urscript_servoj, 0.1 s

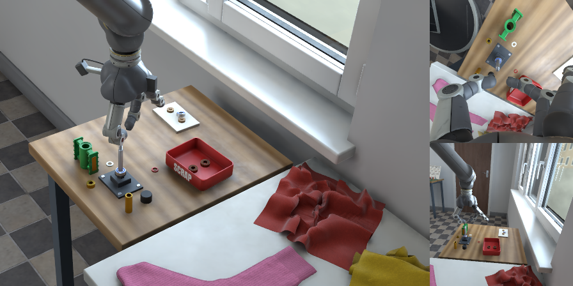R joints 8 20 -7 115 -10 52 -39, 522 -122 137, 1 0 -100, 99 12 1, 18, tips 0 -22 158, 30 123 158, 0 20 160, -30 121 161. Torso joints 669. Base. Camera -487 -713 1007, 74 29 -60, 42 -91 8
servoj([0.1448, 0.3550, -0.1308, 2.0067, -0.1712, 0.9001, -0.6754])
rq_move(224)
set_thumb([0.000, -0.022, 0.158])
set_index([0.030, 0.123, 0.158])
set_middle([0.000, 0.020, 0.160])
set_ring([-0.030, 0.121, 0.161])
set_torso([0.669])
set_base([0.000, 0.000, 0.0000])

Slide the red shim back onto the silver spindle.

servoj([0.1890, 0.4478, -0.0976, 1.9254, -0.1741, 0.8987, -0.8135])
set_index([0.030, 0.124, 0.157])
set_middle([0.000, 0.019, 0.160])
set_ring([-0.030, 0.126, 0.157])
set_base([0.000, 0.000, -0.0001])
